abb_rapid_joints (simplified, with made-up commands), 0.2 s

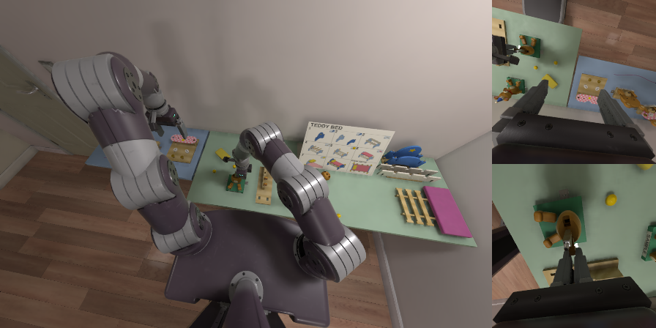R joints -39 63 12 82 -6 24 135, 409 79 91, 1 -4 -100, 100 -1 1, 9. L joints 27 23 5 100 0 53 -27, 419 376 383, 0 0 -100, 0 100 0, 94. Torso joints 806. Base. Camera 9 11 909, 50 7 -86, 14 -99 0
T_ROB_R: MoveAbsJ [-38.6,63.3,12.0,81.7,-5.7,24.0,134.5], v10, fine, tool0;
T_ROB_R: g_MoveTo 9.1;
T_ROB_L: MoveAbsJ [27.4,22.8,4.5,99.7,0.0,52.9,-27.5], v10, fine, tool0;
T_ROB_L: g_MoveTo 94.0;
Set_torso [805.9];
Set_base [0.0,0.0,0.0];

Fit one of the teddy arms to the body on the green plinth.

T_ROB_R: MoveAbsJ [-38.7,64.0,12.1,81.2,-6.0,23.6,134.8], v30, fine, tool0;
T_ROB_R: g_MoveTo 0.0;
Set_base [0.2,0.2,0.0];
